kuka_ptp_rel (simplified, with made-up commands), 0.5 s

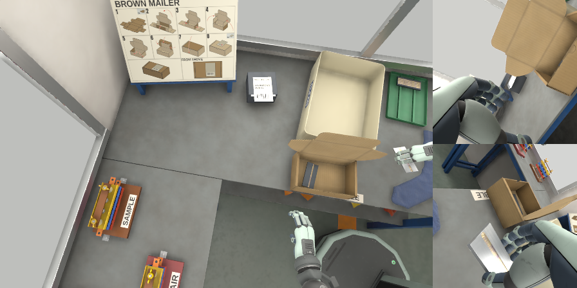R joints 88 87 95 126 55 -5 -101, 406 -291 920, 6 -4 -100, 64 77 1, 40, tips 12 14 104, 18 66 105, 4 67 105, -10 63 102. L joints 135 37 11 101 -26 -7 -79, 589 179 1002, 43 -22 -88, -46 78 -42, 56, tips 12 -5 104, 18 -74 105, 3 -73 105, -10 -74 102. Torso joints 709. Base. Camera 748 354 1827, 22 -24 -94, -75 -66 0

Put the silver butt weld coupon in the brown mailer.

R: PTP_REL {A1 -3.35, A2 -17.15, A3 7.26, A4 8.78, A5 6.16, A6 12.68, A7 20.34}
R: GRIP(24.9)
L: PTP_REL {A1 -0.29, A2 0.34, A3 0.45, A4 -0.10, A5 0.38, A6 -0.09, A7 -0.30}
